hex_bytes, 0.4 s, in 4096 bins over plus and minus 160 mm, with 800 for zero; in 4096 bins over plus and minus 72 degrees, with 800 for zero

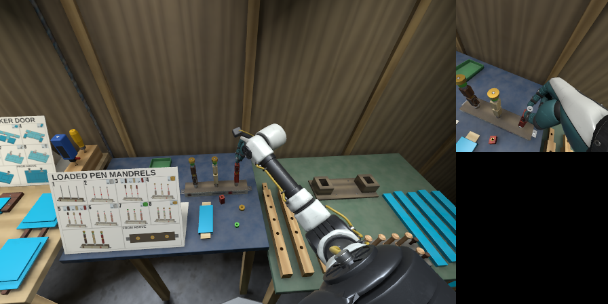R 38 558 594, -37 93 -2, -6 0 100, 2, tips 15 33 124, 16 57 125, 7 44 69, -10 41 61, -21 40 55. Base. Head -33 41. Camera 1557, 0 66 75, 100 0 0

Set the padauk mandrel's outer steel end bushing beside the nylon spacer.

85480171C800800800FFF800800800800800800800800800800800800800800800800800800800800
